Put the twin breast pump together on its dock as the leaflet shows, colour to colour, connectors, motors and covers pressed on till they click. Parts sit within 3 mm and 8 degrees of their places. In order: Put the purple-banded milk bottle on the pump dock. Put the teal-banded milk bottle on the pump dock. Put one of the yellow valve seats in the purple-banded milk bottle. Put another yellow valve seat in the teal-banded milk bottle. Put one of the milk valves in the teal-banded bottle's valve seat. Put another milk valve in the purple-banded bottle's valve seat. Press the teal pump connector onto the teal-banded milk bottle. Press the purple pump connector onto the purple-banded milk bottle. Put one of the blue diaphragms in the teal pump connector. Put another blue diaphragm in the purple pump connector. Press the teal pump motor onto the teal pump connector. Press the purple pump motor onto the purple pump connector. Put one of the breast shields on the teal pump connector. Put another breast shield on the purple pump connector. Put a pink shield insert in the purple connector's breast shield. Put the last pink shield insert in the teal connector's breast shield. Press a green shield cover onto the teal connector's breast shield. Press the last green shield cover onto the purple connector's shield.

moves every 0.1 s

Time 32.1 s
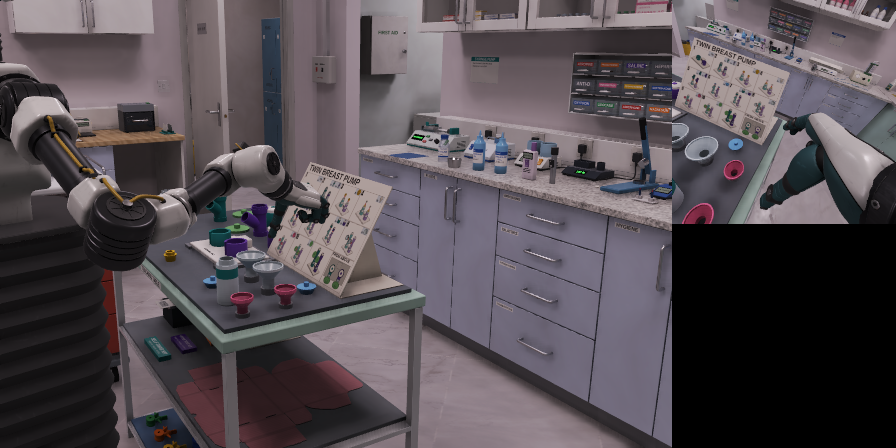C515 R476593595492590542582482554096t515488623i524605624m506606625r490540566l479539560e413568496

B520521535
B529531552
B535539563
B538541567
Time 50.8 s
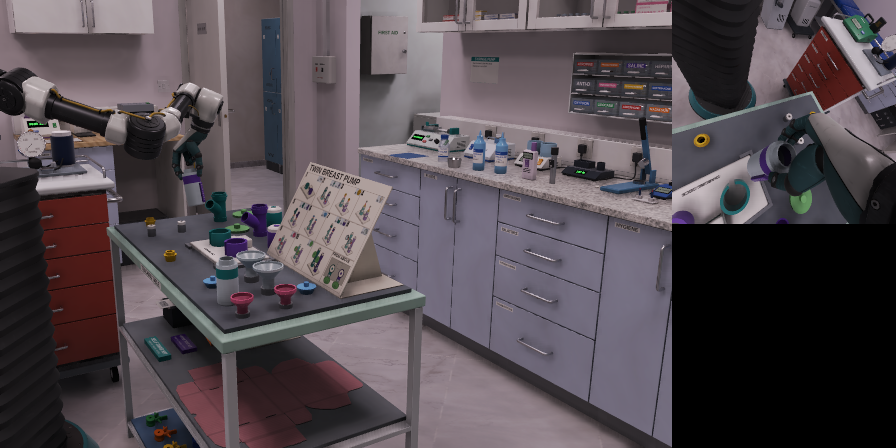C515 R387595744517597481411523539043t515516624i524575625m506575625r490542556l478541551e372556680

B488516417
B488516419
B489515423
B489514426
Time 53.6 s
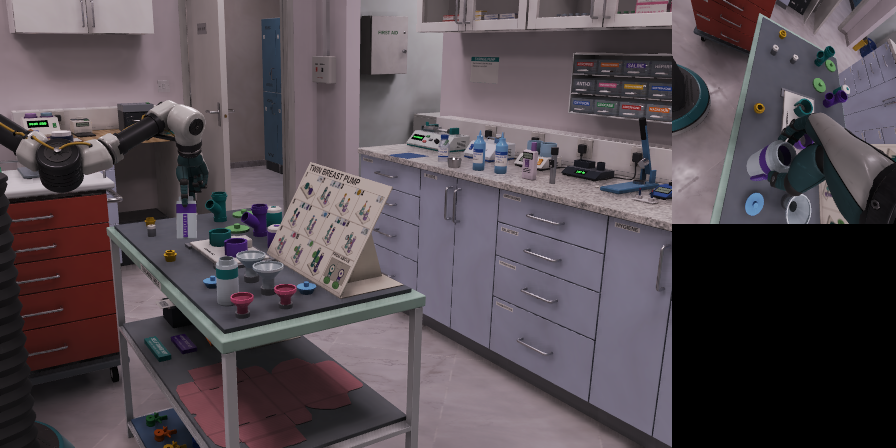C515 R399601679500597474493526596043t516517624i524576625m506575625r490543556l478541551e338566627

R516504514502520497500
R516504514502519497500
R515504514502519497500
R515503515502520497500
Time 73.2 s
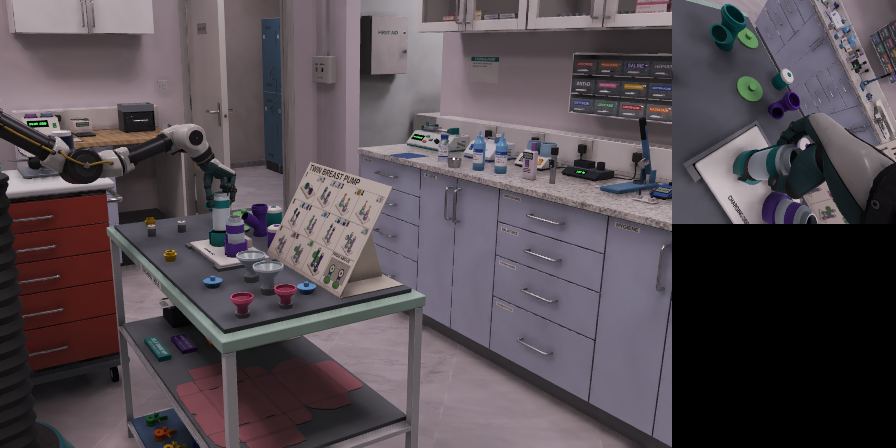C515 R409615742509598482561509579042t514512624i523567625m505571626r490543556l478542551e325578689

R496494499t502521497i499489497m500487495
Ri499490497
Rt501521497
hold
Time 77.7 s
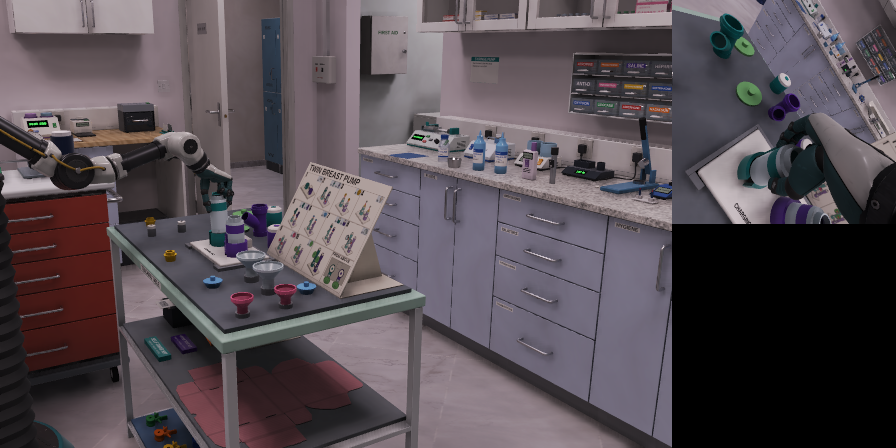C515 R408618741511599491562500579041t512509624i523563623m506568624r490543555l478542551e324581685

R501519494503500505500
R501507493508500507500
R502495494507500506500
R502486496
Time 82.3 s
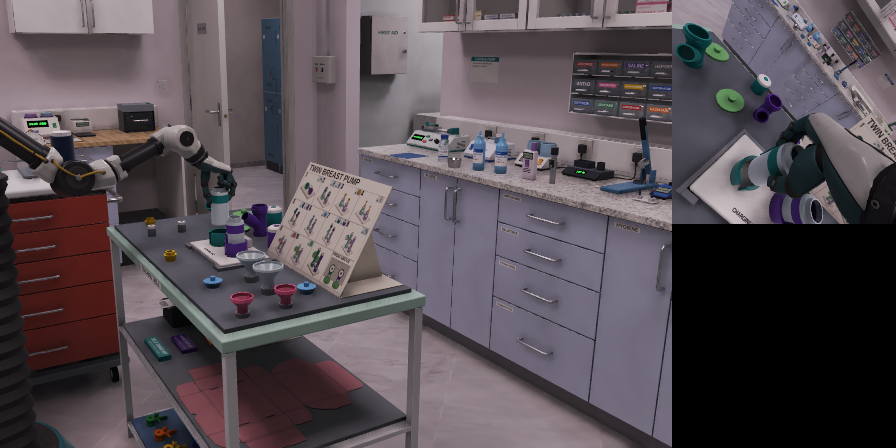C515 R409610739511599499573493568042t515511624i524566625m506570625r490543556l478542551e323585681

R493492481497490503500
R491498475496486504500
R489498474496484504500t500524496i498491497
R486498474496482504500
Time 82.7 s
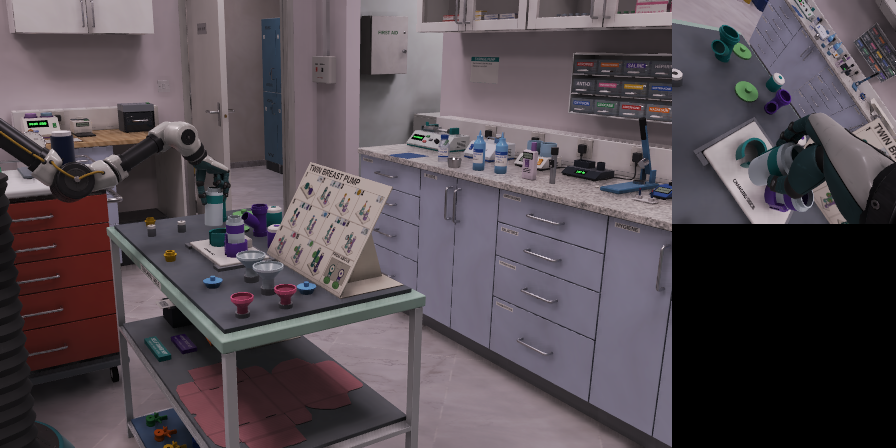C515 R406610729506600495559500581042t514511624i523566625m506570625r490543556l478542551e326585672

R485498477497482503500t500527496i498489497m500486495
R484497479497481502500t501530494i499488496m500485494
R483497480497481502500t501531494
R483496481497482502500
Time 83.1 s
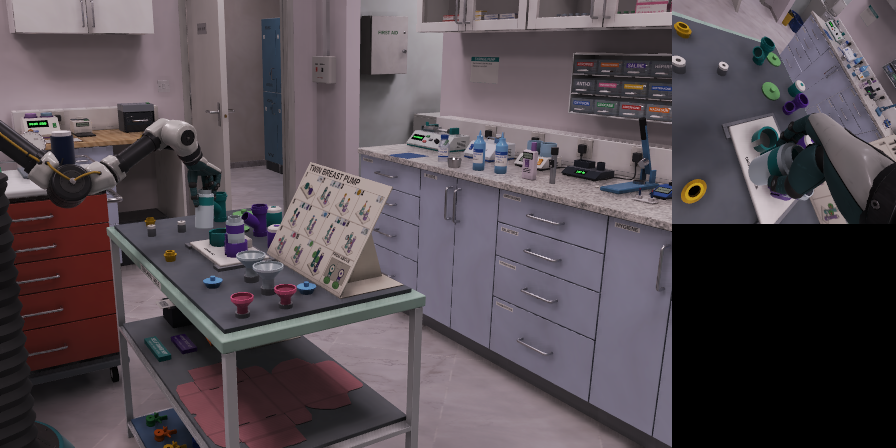C515 R400609721505600492535506593042t514511624i524566624m506570625r490543556l478542551e328586661

R483496482497483502500
R484496485497485502500
R485496487498486501500
R487496490498488501500t502528495i498490497m500486495
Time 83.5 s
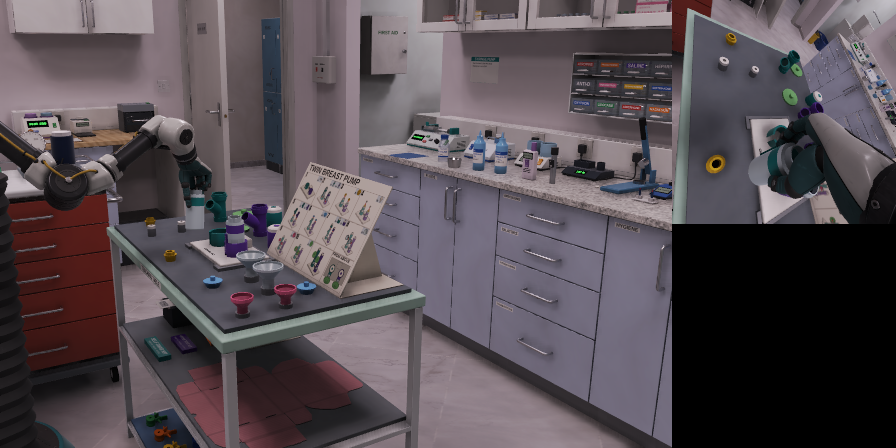C515 R394608715506599490515509598042t514511624i524566624m506570625r490543556l478542551e330584652

R488496491498489501500t501522497i498492498m500489496
R488496491499490501500
R489496491499490501500i499492498
R492497494
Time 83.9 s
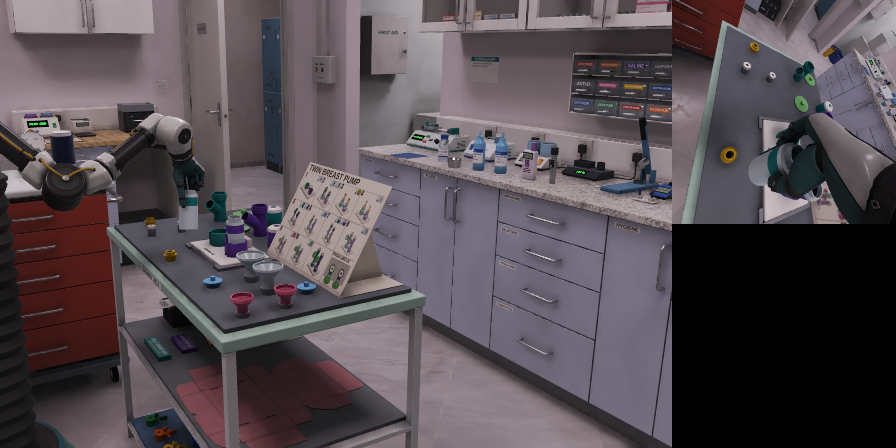C515 R390607711506599489501511599042t514511624i523566625m506570625r490543556l478542551e331583647

hold
hold
R499498501500500500500
hold
B500499502
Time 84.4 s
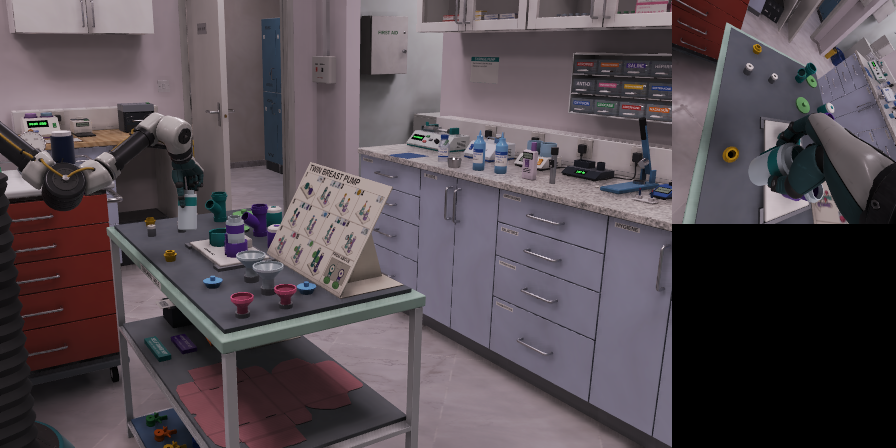C515 R390607711506599488500512599042t514511624i524566625m506570625r490543556l478542551e331583646

B499495507
B499488514
B498482522
B498476529
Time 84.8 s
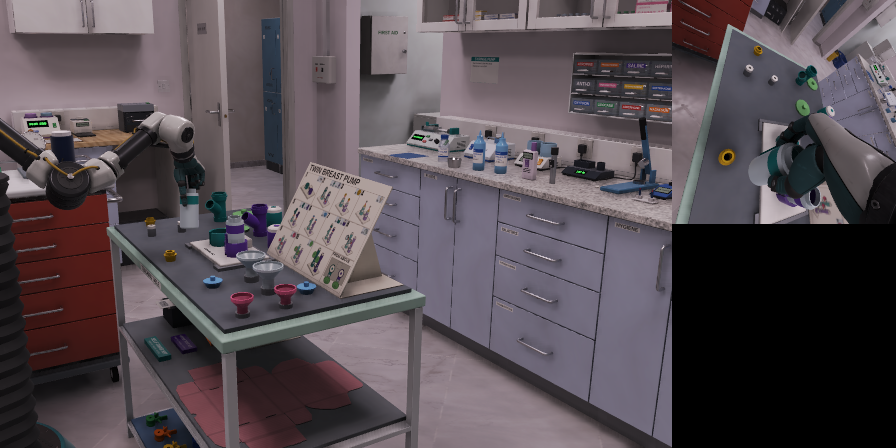C515 R391607714507599489497512599042t514511624i524566625m506570625r490543556l478542551e335583647

B498470536
B498465542
B497461548
B497458552
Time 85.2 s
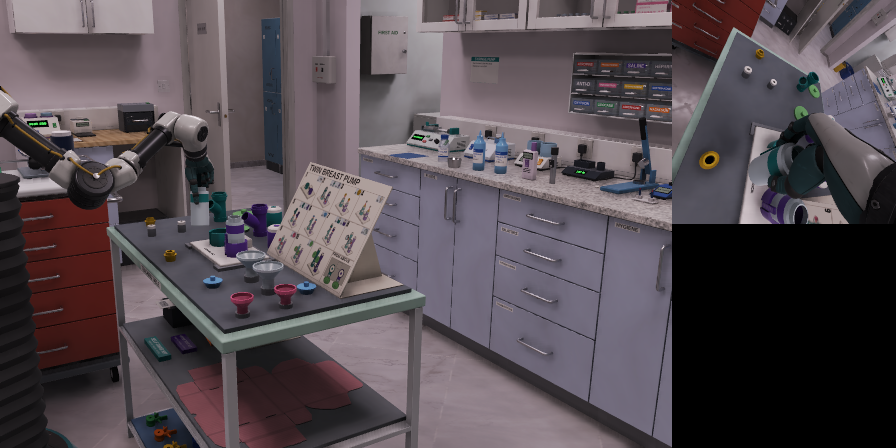C515 R397607723508599490485511598042t514511624i524566625m506570625r490543556l478542551e349583650

B497455556
B497453558
B497451561
B497450561
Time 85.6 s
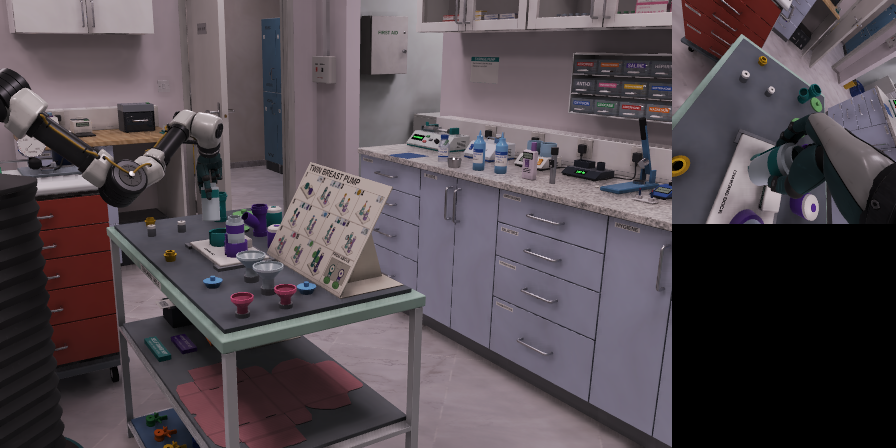C515 R401607737509599491469511594042t514511624i524566625m506570625r490543556l478542551e366583657

B497450561
B497450560
Rt502523497 B497453558
B497456555
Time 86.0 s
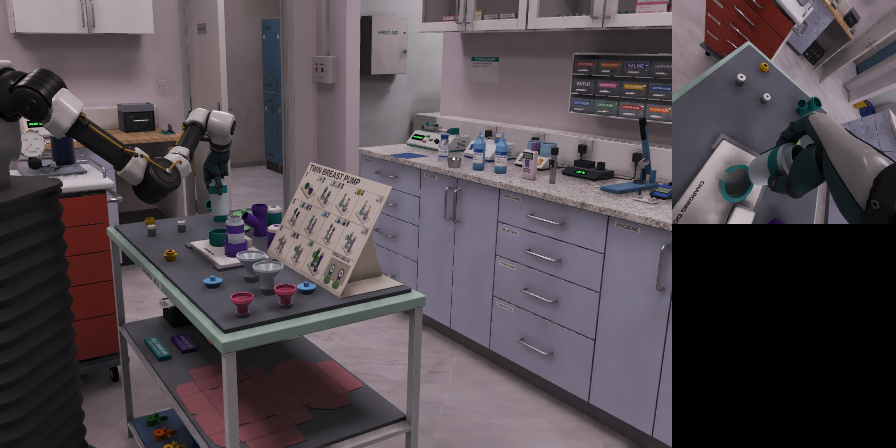C515 R405607752511599493453511587042t514511624i524566625m506570625r490543556l478542551e384583667

B497459551
B498463546
B498468539
B498473534
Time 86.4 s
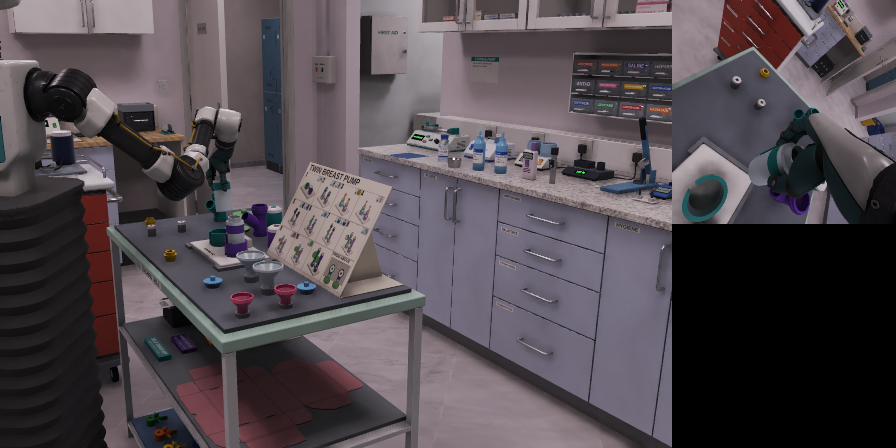C515 R405607764511599494441511580042t514511624i524566625m506570625r490543556l478542551e395583677

B498478526
B498484519
B499491511
hold
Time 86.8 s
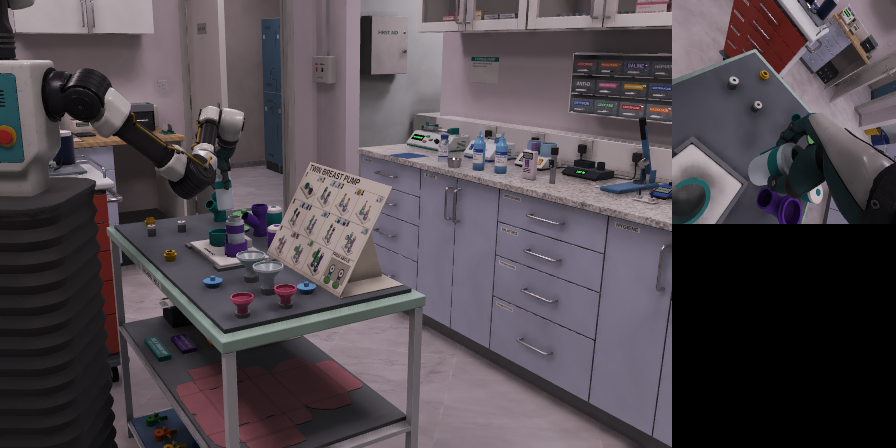C515 R405608769512599495437511576042t514511624i524566625m506570625r490543556l478542551e400583682

hold
hold
hold
hold
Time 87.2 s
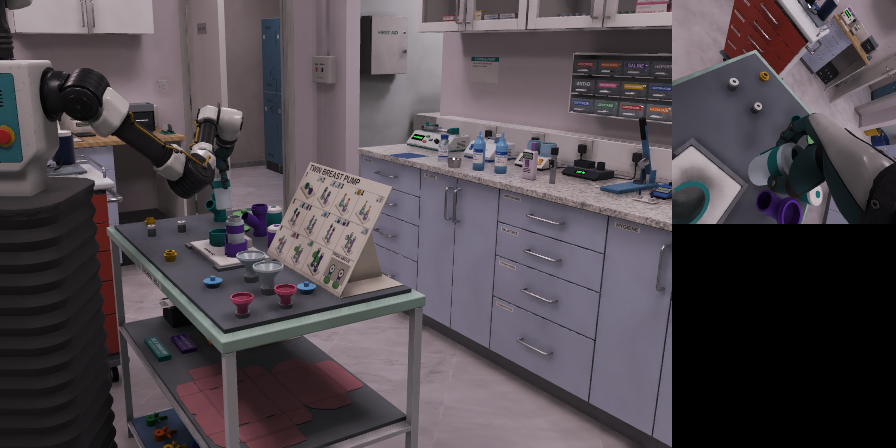C515 R404607770512599495437512576042t514511624i524566625m506570625r490543556l478542551e400583682

R502501493499495500500
R502504486499489500500
R503505482499486500500
R503504481499485501500
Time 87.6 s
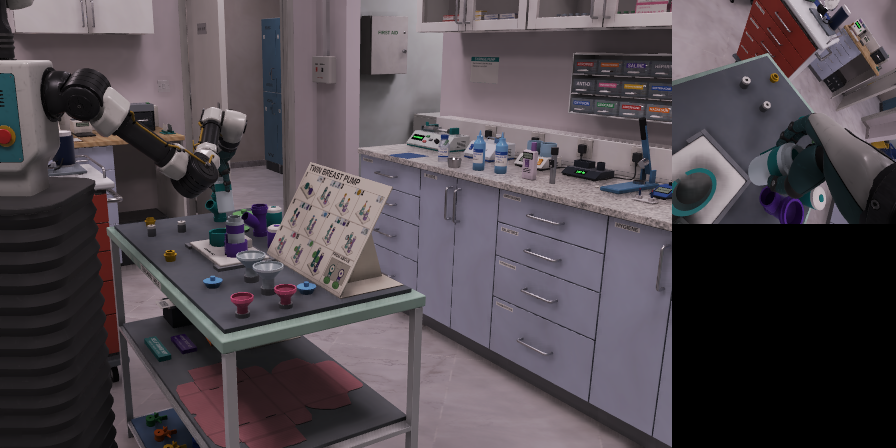C515 R405609765513599495428512568042t514511624i524566625m506570625r490543556l478542551e404582679

R503504480498484501500
R504505477498482502500
R504504476499480503500
R504502475500480503500t502524497i498490497m500487495
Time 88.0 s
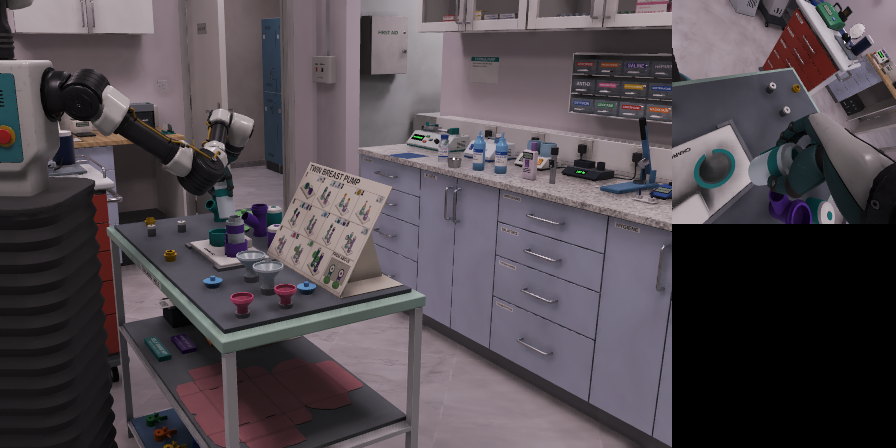C515 R407612757511599496413511548042t514511624i524566625m506570625r490543556l478542551e409578674

R503501476500481504500
R502500476500481504500t502523497i499491497m499488496
R502499477501481505500t502525496i499490497
R501498477502481506500t502523497i499491497
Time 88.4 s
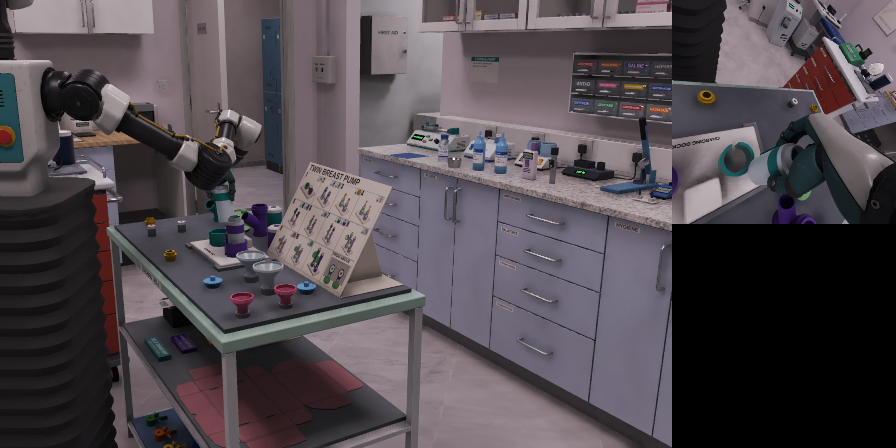C515 R408613748506600500403506523042t514511624i524566624m506570625r490543556l478542551e415574669

R501498478502482506500
R500498480502484506500
R499497483502486506500
R499497485502488505500
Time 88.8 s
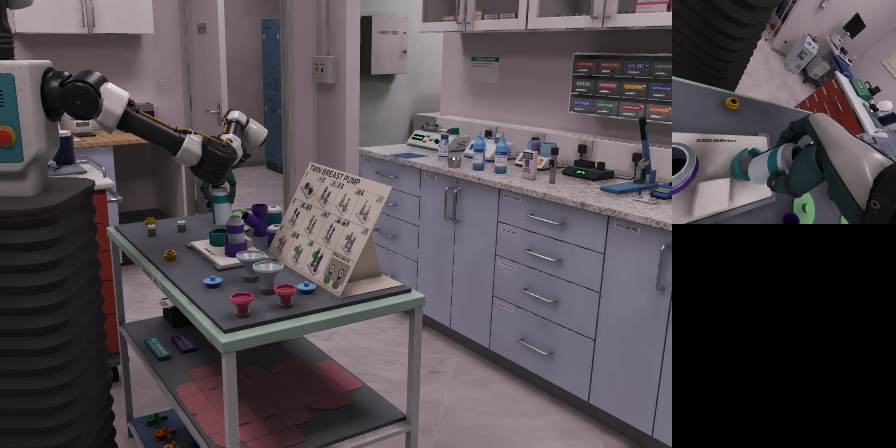C515 R409612740497600504400497500042t514511624i524566624m506570625r490543556l478542551e419569664

R499498487502490504500
R499499489502492504500t501523497
R498502492502494503500
R499504495501496502500
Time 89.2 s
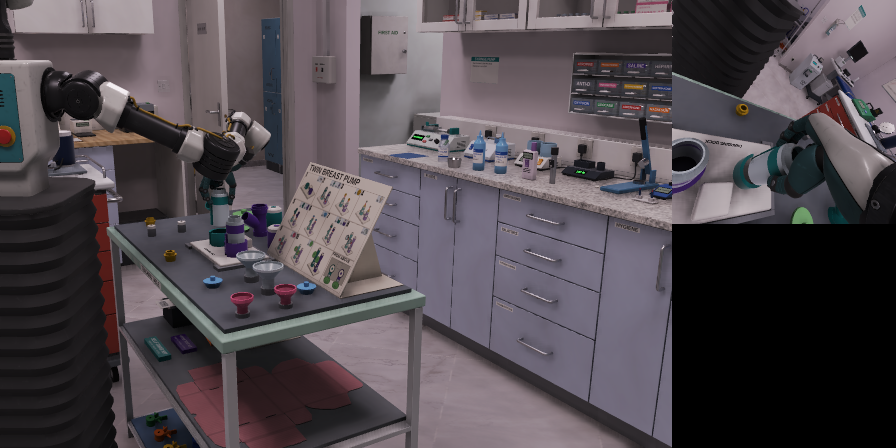C515 R408613736491599506401492488042t514511624i524566624m506570625r490543556l478542551e421567662

R499504497
hold
hold
R499498500500500500500
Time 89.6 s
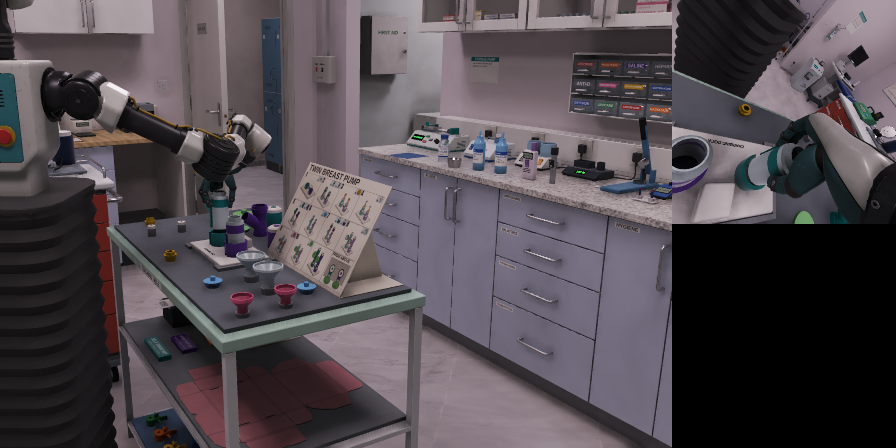C515 R408614735490599506401491486042t514511624i524566624m506570625r490543556l478542551e421567662

hold
hold
R497501499501500499500
R495504499501501498500
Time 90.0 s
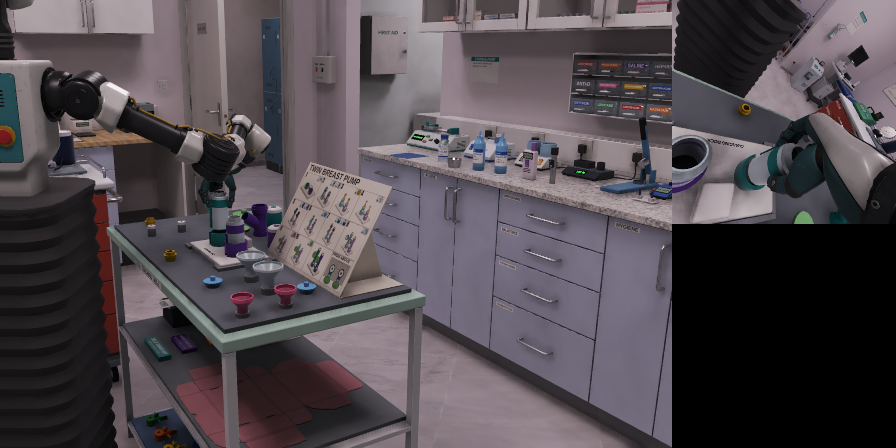C515 R408615735491599507401492486042t514511624i524566624m506570625r490543556l478542551e421567662

R496506499501501498500
R498506499
R499506500
R499507500
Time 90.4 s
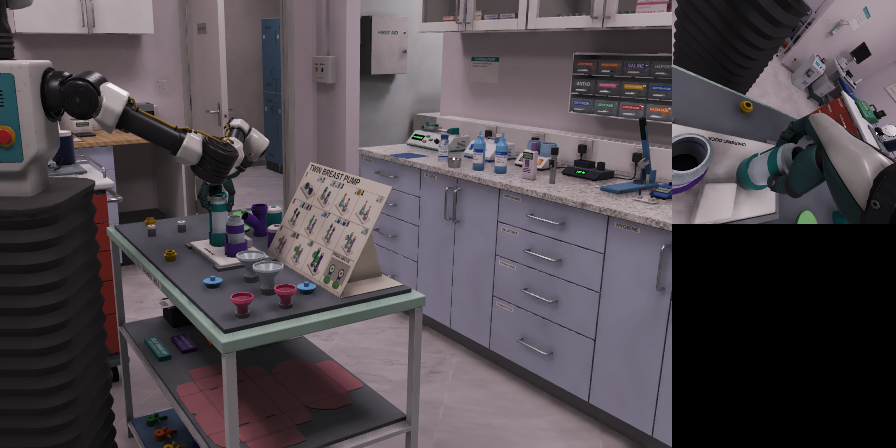C515 R408618735492599507401493487042t514511624i524566624m506570625r490543556l478542551e420569661

R498510500
R499514499
R499518499
R499518499
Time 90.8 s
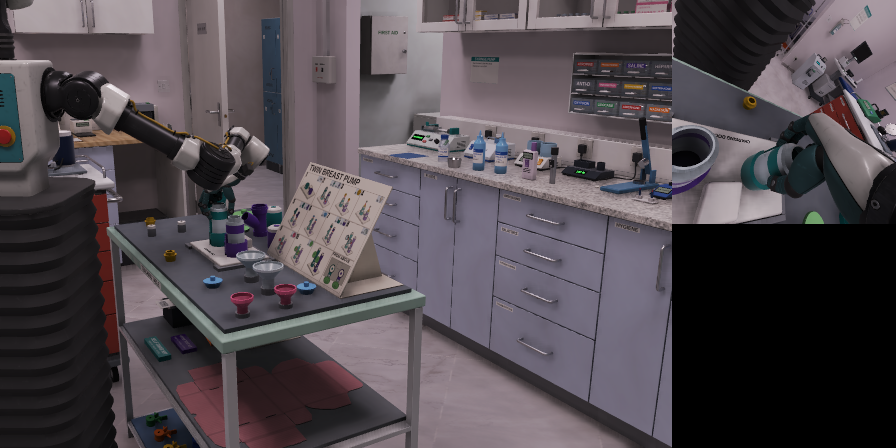C515 R407625735492599507401493487042t514511624i524566624m506570625r490543556l478542551e418573662

R499512500
hold
hold
Rt500523497m500488496
hold
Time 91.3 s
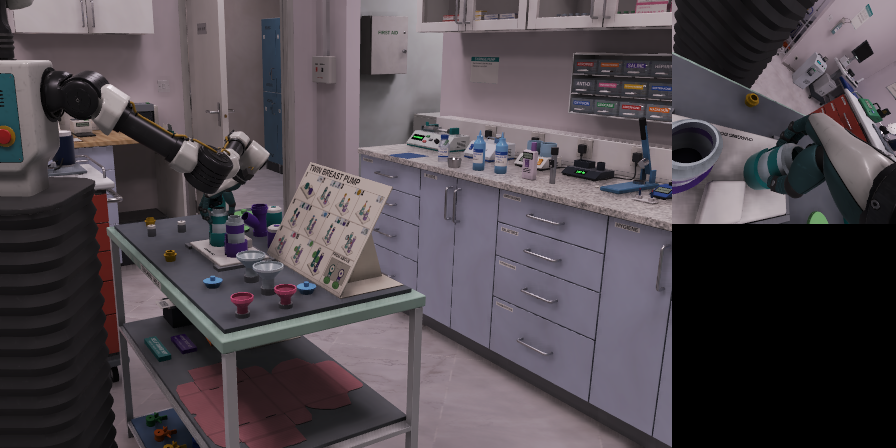C515 R407627735492599507401493487042t514511624i524566624m506570625r490543556l478542551e416575662

Rt500512499i499496499m500494498
Rt501500500i500500501m499500500
R499498499t500498500i500502500m500502500
R499497499t500496500i500504500m500504500
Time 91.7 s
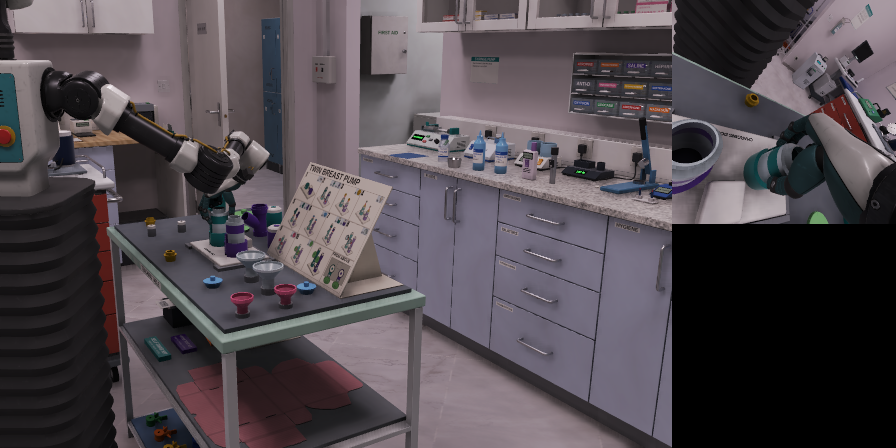C515 R407627735492599507401493486045t514509624i524567625m505571625r490543556l478542551e416575662

Rt500492500i500516500m500514500r500499502l500499501
Rt501489500i500521501m500518500r501497503l500500503
Rt501495500m500514500r500499505l500499503
Rt501502500r500499503l501498506
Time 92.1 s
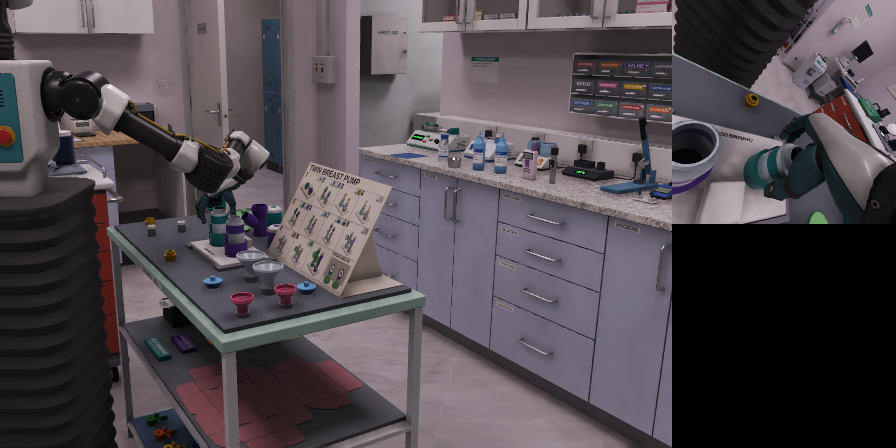C515 R407626735492599507401493487073t515499625i524587626m506588625r490541559l478541553e416574662

Rr500501505
R499496500t500504500i500494500m501494500r500499506l501499505
R499487500t500512500i500488500m501488500
R499476500m500488500
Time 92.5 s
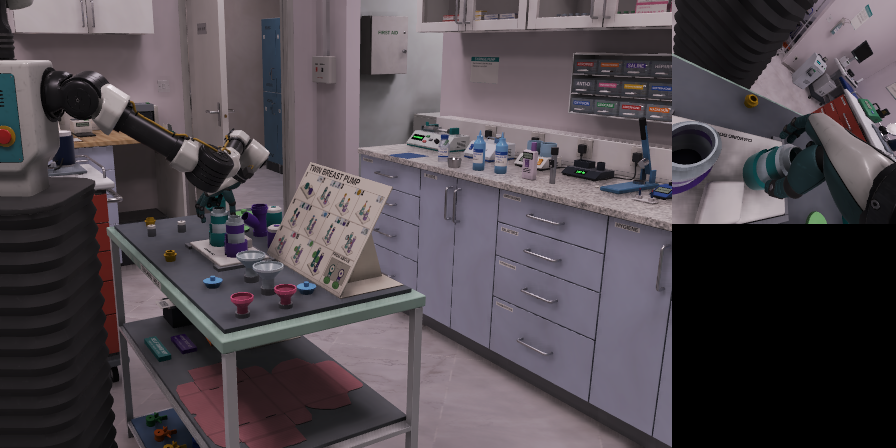C515 R407625735492599507401493486063t515506625i524583626m506584625r490540565l479539559e417574662

R499467500t500511500i500495500m500495500
R499462499t500501500i500498500m500498500
R499463500t500509499i500493499m500494499r500500498l500500498
R499467500t500501500i500498500m500498500r500500499l500499500
